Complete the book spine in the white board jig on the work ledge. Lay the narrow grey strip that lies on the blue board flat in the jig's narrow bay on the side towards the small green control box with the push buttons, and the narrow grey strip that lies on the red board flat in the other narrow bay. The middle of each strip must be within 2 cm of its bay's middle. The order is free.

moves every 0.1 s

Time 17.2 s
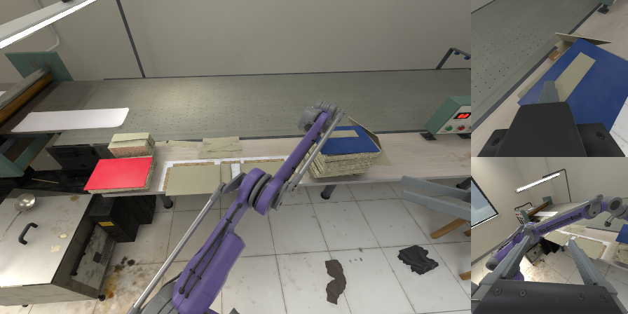C547 R585585312421523557561541568080e550557217 L609649439547571553575500434000e516609324

L501501501
hold
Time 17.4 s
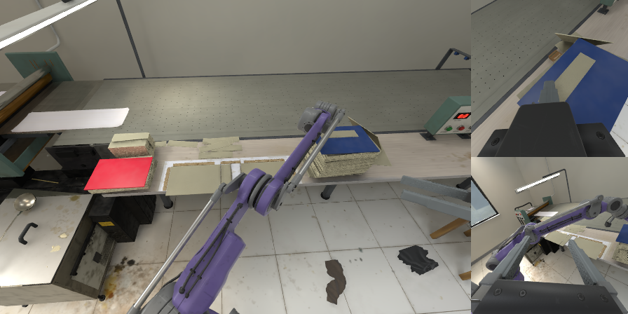C547 R585585312421523557561541568080e550557217 L609650440547571553575500434000e517610324

hold
hold
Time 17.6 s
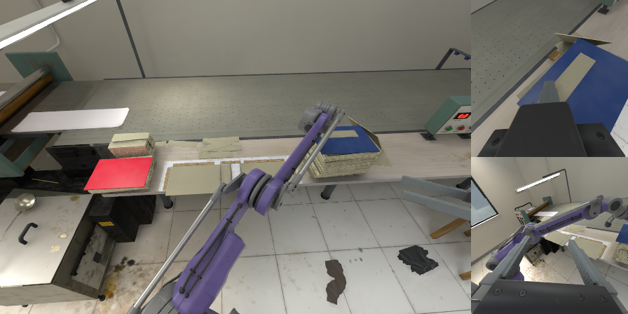C547 R585585312421523557561541568080e550557217 L609650439547571553575500434000e516610324

hold
L499500498
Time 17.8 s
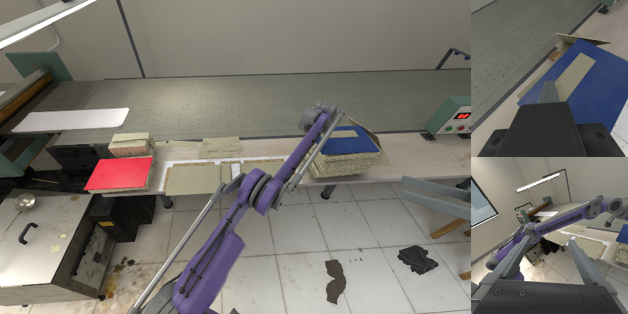C547 R585585312421523557561541568080e550557217 L609650439547571553575500434000e517609324

L498501496
L498502495
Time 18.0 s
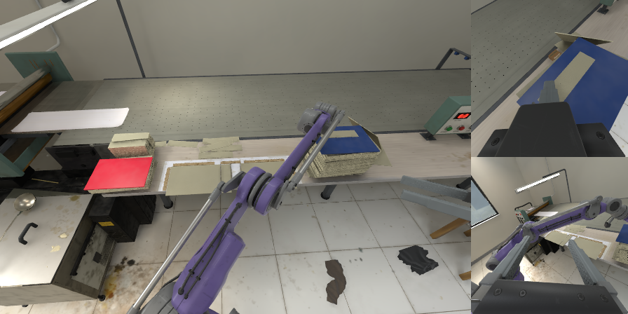C547 R585585312421523557561541568080e550557217 L609650439547571553575500434000e516607323

L498502495
L497502495
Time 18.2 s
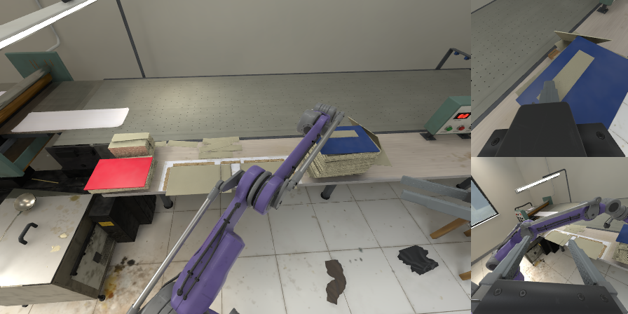C547 R585585312421523557561541568080e550557217 L608650438547571553575500434000e515604322

L497502495
L497502495
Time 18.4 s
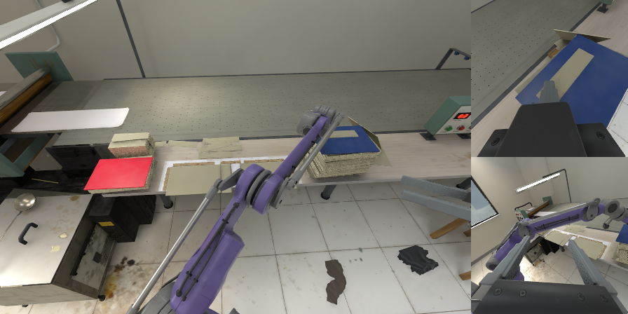C547 R585585312421523557561541568080e550557217 L608651436547571553575500434000e515602321

L498502495
L499502497
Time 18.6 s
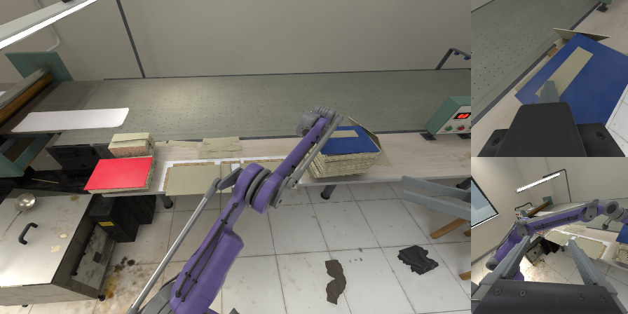C547 R585585312421523557561541568080e550557217 L607651435547571553575500434000e514600320

L500503499
L500504500
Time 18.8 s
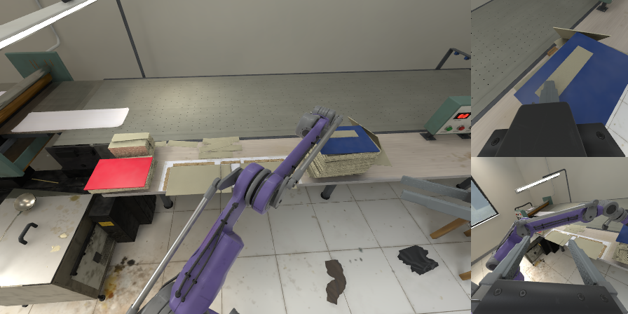C547 R585585312421523557561541568080e550557217 L607652435547571553575500434000e514599320

L500504500
L500503500
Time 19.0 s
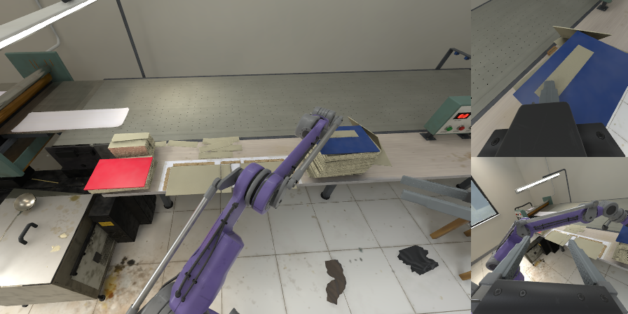C547 R585585312421523557561541568080e550557217 L607653435547571553575500434000e514599320

L500503500
L500503500
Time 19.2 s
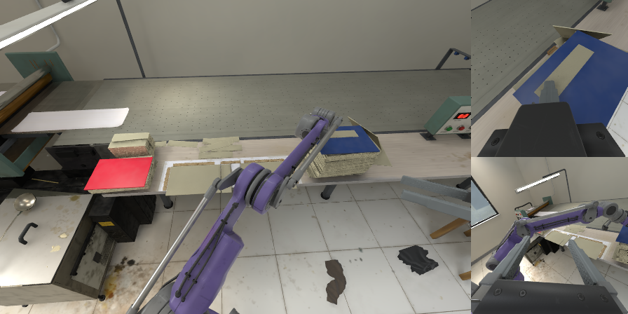C547 R585585312421523557561541568080e550557217 L607653435547571553575500434000e514599320

L500500500
hold
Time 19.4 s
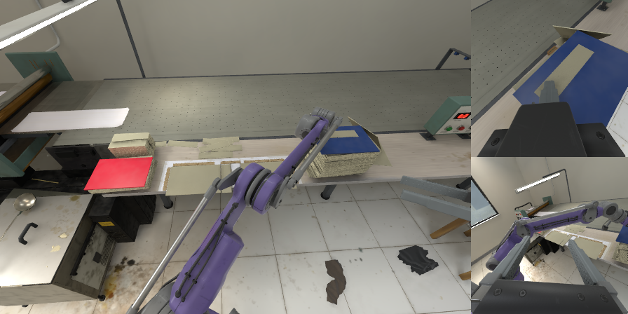C547 R585585312421523557561541568080e550557217 L607653435547571553575500434000e514599320

hold
hold
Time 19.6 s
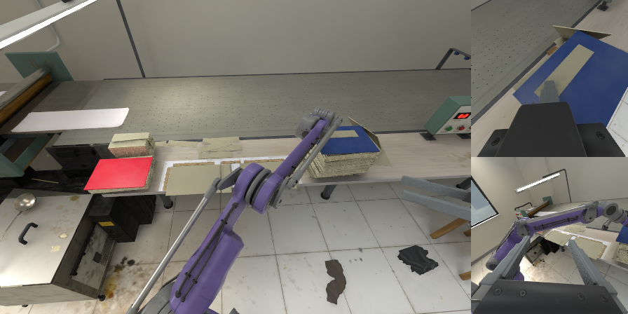C547 R585585312421523557561541568080e550557217 L607653435547571553575500434000e514599320

hold
hold
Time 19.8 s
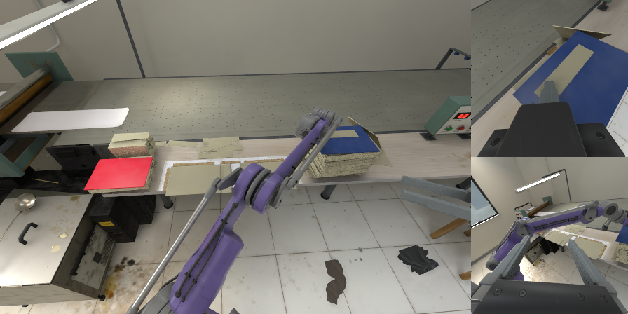C547 R585585312421523557561541568080e550557217 L607653435547571553575500434000e514599320

hold
L499501499
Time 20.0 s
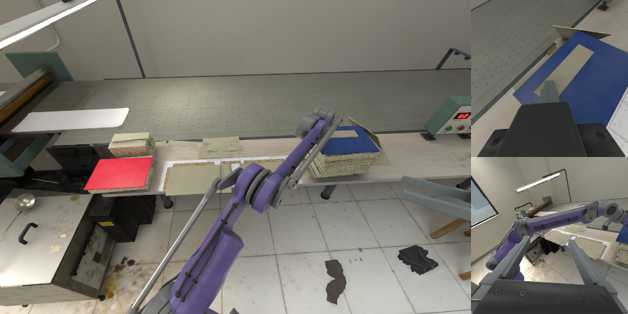C547 R585585312421523557561541568080e550557217 L607653435547571553575500434000e514599320

L498502496
L491502485
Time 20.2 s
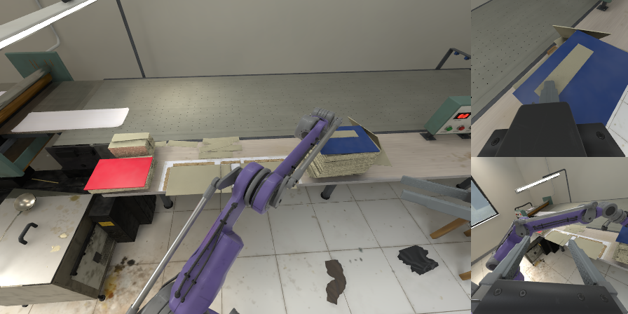C547 R585585312421523557561541568080e550557217 L606653434547570553575500434000e514598320

L484502472
L479502464
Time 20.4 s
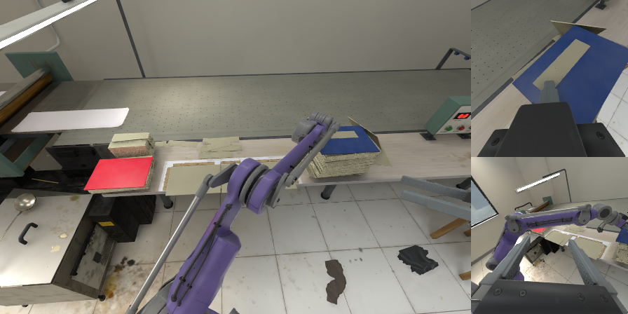C547 R585585312421523557561541568080e550557217 L602653427547570553575500434000e511590316

L480502466
L488502478
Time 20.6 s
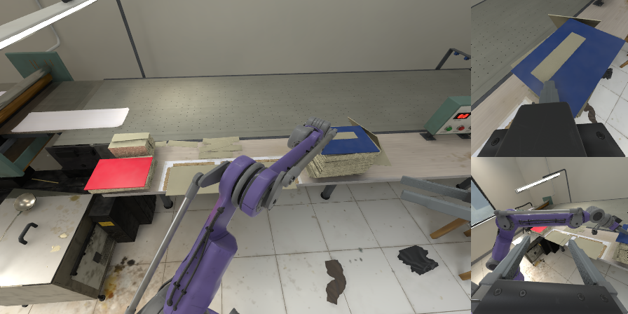C547 R585585312421523557561541568080e550557217 L598654421547570553575500434000e507583310

L496500492
hold
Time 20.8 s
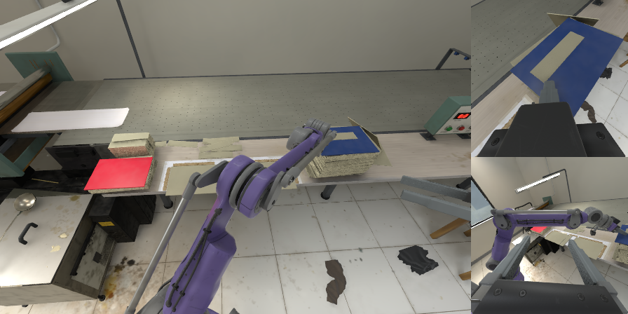C547 R585585312421523557561541568080e550557217 L598654420547571553575500434000e506581309

hold
L500500500
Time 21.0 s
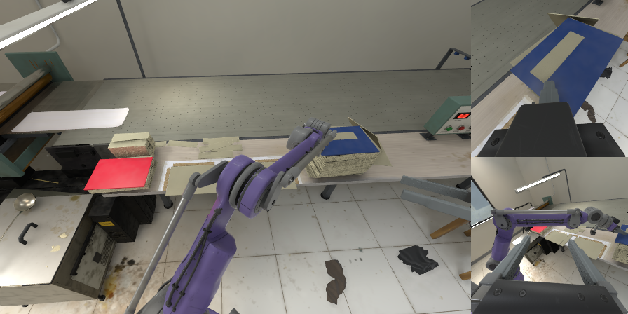C547 R585585312421523557561541568080e550557217 L598654420547571553575500434000e506581309

hold
L500499500500500500540
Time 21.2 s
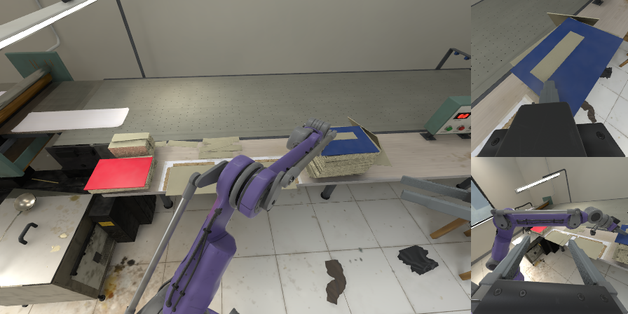C547 R585585312421523557561541568080e550557217 L598654420547571553575500434000e506581309

L500495501500501500540
L501491501500503500540
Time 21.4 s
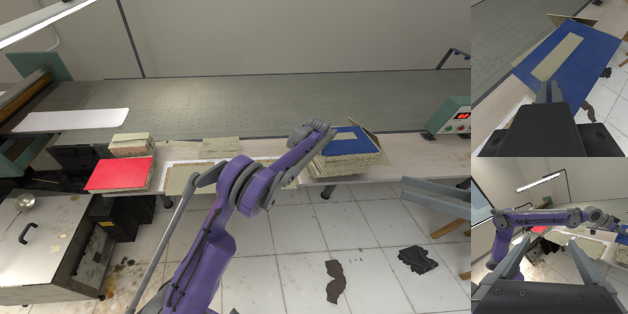C547 R585585312421523557561541568080e550557217 L598652420547571552574500433015e506581309

L501493503500508500540
L502498505500513499540
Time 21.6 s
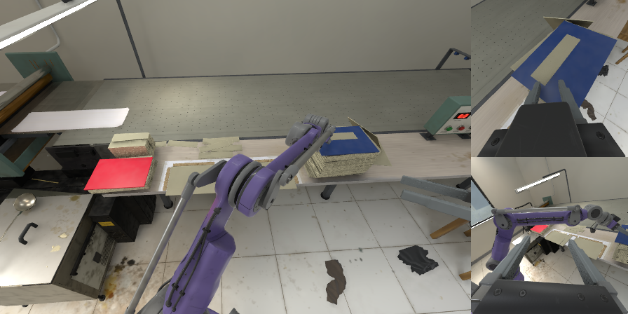C547 R585585312421523557561541568080e550557217 L598651421551571549569500428044e506581309

L502500508500516499500
L503500507501517499500
